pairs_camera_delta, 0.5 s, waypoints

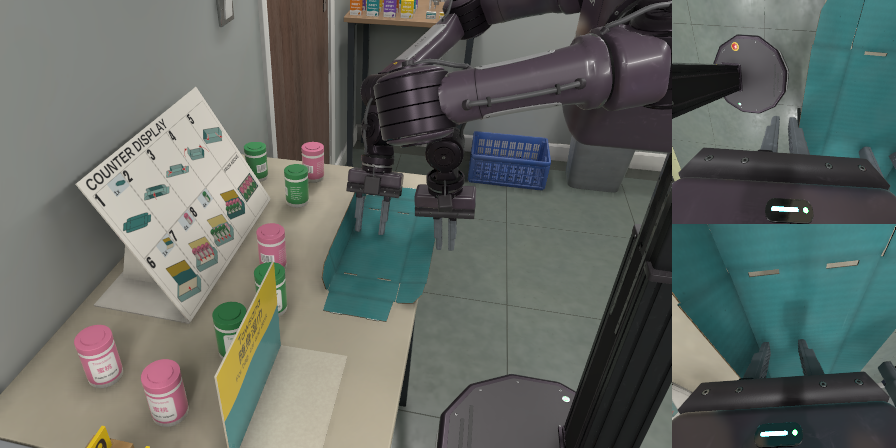R 73 7 1219, -10 97 21, 97 14 -21, 40. L 218 37 1138, 10 84 54, -96 -5 27, 13. Base. Camera 712, 0 -82 -57

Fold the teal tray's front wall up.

R: position x=+1 y=+9 z=+8 rotation rx=+0.5 ry=+0.1 rz=-0.2 grip=+1 | L: position x=-3 y=+2 z=+0 rotation rx=+0.0 ry=+0.0 rz=+0.1 | base forward=+0 left=+0 turn_left=+0.0
